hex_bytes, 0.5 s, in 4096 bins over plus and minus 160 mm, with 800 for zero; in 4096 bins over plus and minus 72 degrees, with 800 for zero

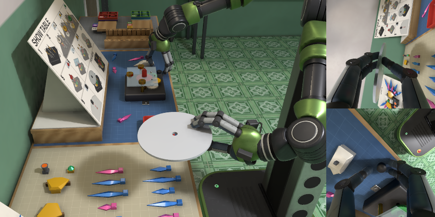R -4 607 1190, 0 100 0, 82 0 -57, 34, tips 0 -26 145, 12 25 147, -12 25 146. L 89 447 603, -91 -17 37, -16 98 7, 0, tips 0 9 144, 12 -7 146, -12 -6 146. Base. Camera 625, 1 56 83, 100 -2 0

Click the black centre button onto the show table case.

800800800800800800D9980085F80080078A801800792804800800800800800800FFF800800800800800800800800800800800800
